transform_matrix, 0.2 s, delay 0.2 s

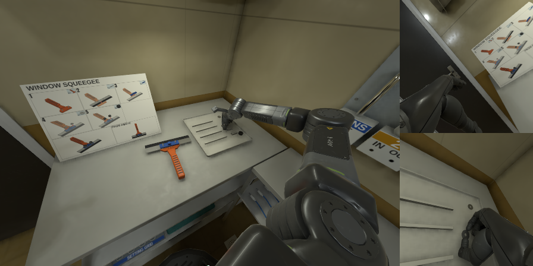R 500 -588 799, 1 0 -100, 78 -63 0, 8, tips 17 30 106, 18 62 107, 6 43 75, -10 41 66, -22 39 60. L 529 271 961, 53 -4 -85, -85 7 -53, 96, tips 15 12 123, 21 -106 124, 4 -106 125, -13 -107 122, -28 -104 102. Base. Head -39 36. Camera 124 -55 1300, 55 -50 -67, -62 -78 8
right matrix: 0.629 0.777 0.007 0.500 0.777 -0.629 0.002 -0.588 0.006 0.004 -1.000 0.799; gripper: 0.008; thumb: 0.017 0.030 0.106; index: 0.018 0.062 0.107; middle: 0.006 0.043 0.075; ring: -0.010 0.041 0.066; little: -0.022 0.039 0.060
left matrix: -0.084 -0.847 0.526 0.529 -0.996 0.071 -0.044 0.271 0.000 -0.527 -0.850 0.961; gripper: 0.096; thumb: 0.015 0.012 0.123; index: 0.021 -0.106 0.124; middle: 0.004 -0.106 0.125; ring: -0.013 -0.107 0.122; little: -0.028 -0.104 0.102
base: 0.000 0.000 0.000
head: -0.676 0.635

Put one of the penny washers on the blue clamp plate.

right gripper: 0.000; thumb: 0.018 0.033 0.105; index: 0.019 0.058 0.106; middle: 0.006 0.043 0.072; ring: -0.010 0.041 0.063; little: -0.021 0.039 0.057
left matrix: -0.084 -0.846 0.526 0.529 -0.996 0.071 -0.045 0.270 0.001 -0.528 -0.849 0.961
